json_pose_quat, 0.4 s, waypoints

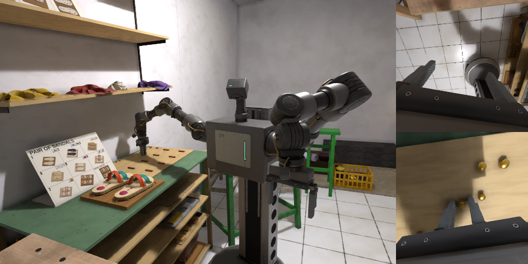R 110 -843 21, 0 0 -100, -90 -43 0, 28. L 456 439 191, 0 0 -100, 0 -100 0, 110. Base. Camera 1094 709 568, -70 -68 -22, -69 72 -5
{"right": {"position": [0.110, -0.843, 0.021], "rotation": [0.001, 0.845, -0.535, -0.001], "gripper": 0.028}, "left": {"position": [0.456, 0.439, 0.191], "rotation": [0.000, -1.000, 0.000, 0.000], "gripper": 0.110}, "base": [0.000, 0.000, 0.000]}

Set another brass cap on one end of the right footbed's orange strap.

{"right": {"position": [0.110, -0.843, 0.022], "gripper": 0.000}}
